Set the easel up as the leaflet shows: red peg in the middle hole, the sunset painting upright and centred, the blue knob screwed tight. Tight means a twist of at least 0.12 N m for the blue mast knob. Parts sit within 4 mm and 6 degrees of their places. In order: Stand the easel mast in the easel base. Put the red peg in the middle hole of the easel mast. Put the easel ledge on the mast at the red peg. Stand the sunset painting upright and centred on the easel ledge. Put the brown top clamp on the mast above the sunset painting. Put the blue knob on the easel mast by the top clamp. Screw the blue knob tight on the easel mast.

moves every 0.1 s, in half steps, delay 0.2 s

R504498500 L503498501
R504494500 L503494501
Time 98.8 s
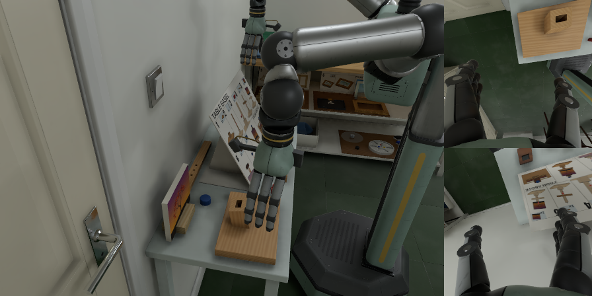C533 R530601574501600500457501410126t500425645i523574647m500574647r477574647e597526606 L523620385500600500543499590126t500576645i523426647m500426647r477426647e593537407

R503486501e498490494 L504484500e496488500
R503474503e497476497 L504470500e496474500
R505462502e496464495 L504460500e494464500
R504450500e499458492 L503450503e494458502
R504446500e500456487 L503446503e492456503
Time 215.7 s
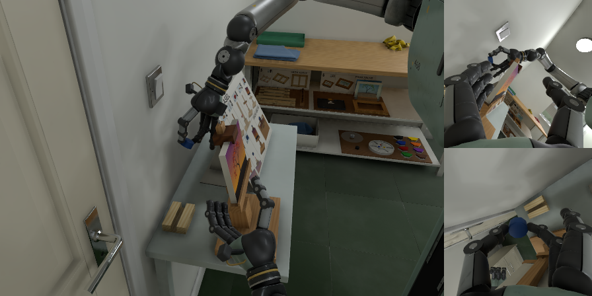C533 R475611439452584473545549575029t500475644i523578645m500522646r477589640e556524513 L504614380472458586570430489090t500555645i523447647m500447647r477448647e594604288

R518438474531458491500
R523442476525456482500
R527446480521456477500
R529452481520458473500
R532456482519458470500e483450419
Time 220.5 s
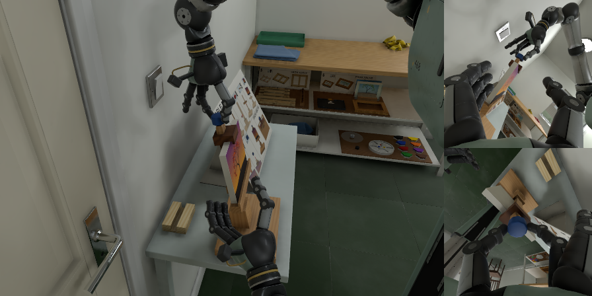C533 R495591426522597495435518573030t500474644i523594636m500522646r477597634e547495464 L504614379472458586570430489090t500555645i523447647m500447647r477448647e594604288

R503498501520592497500i500493504r500493505
R503498501524614495500i500496502m500492498r500496503
R503500503525618493500t500507498i500493504m500490497
R503500503525614493500t500508498i500493503m500488496r500498501e490522495
R503498501526610495500t500510497i500494503m500485495r500499501e497508491
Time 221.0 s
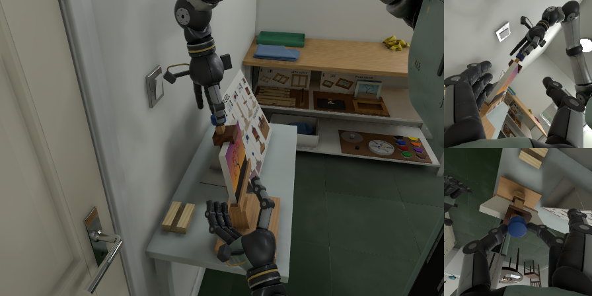C533 R495591426522597495508503600031t500474645i523586641m500522646r477590639e544500466 L504614379472458586570430489090t500555645i523447647m500447647r477448647e594604288

R503498501524610495500t500512497i500495502m500484495e498500490
R503500501523610494500m500482494r500498501e499502492
R501500504523612494500r500499501e499502492
R501500504524608495500e499500492
R503498501526610495500r500498501e498506494
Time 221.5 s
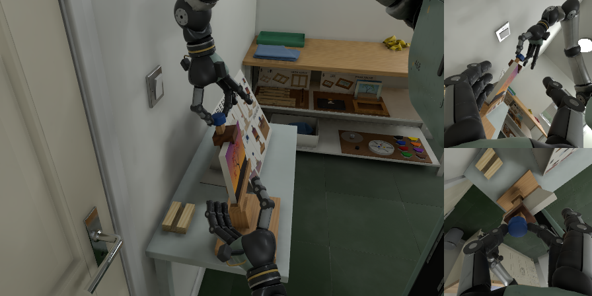C533 R495591426523597495588481543029t500475644i523578645m500522646r477587641e544501465 L504614379472458586570430489090t500555645i523447647m500447647r477448647e594604288

R503498501524610495500r500499500e496506495
R501500504524610495500e498502494
R501500504524612495500m500481493r500498501e500498494
R501500504523612494500r500496502e498502494
R501500504523610494500e498504494
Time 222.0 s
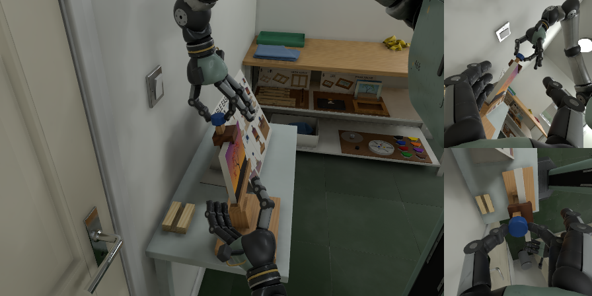C533 R495591426522597496584478451029t500476644i523578645m500523646r477586641e544501465 L504614379472458586570430489090t500555645i523447647m500447647r477448647e594604288

R501500504524608495500e499504496
R501500504524610495500r500497501e497504497
R503500503524610495500e499500496
R501500504524612495500r500497501e497504497
R501500504524610495500r500497501e497506497
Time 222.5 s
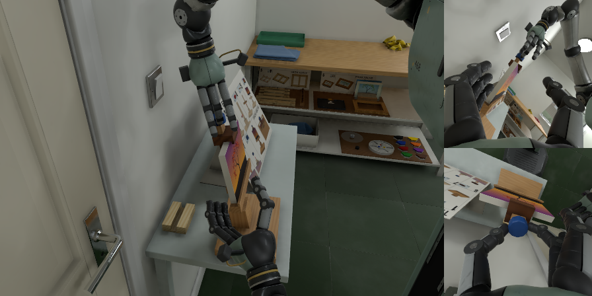C533 R495591426523597495498495400029t500476644i523578645m500523646r477581644e544501466 L504614379472458586570430489090t500555645i523447647m500447647r477448647e594604288

R501500504523610494500e497506497
R501500504523612494500e499502496
R501500504524610495500e499500498
R503500503524608495500e497506499
R503500503522604496500e497504499
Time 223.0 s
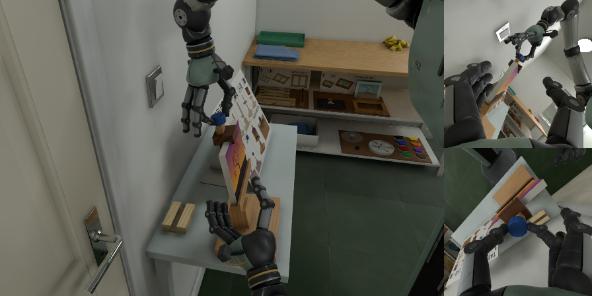C533 R495591426523597495414517453029t500475645i523578645m500522646r477578645e544502466 L504614379472458586570430489090t500555645i523447647m500447647r477448647e594604288

R503498503519592495500e500498496
R503498503512554498500
R503500503504520500500
Rt500509497m500486495
Rt500505499i500499501m500492498r500499501
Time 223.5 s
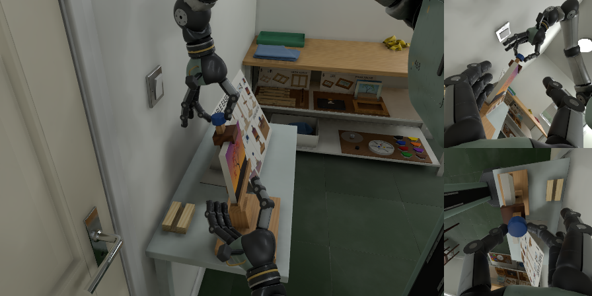C533 R495591426522597495406523526029t500475645i523578645m500522646r477578645e544502466 L504614379472458586570430489090t500555645i523447647m500447647r477448647e594604288

Rm500493498
R503498501500500500500t500502500i500499500m500497500r500499500
R503498501500502500500t500501500i500500499m500500499r500500499
Rt500500499i500501499m500501500r500501499
R503500503498490501500t500499500
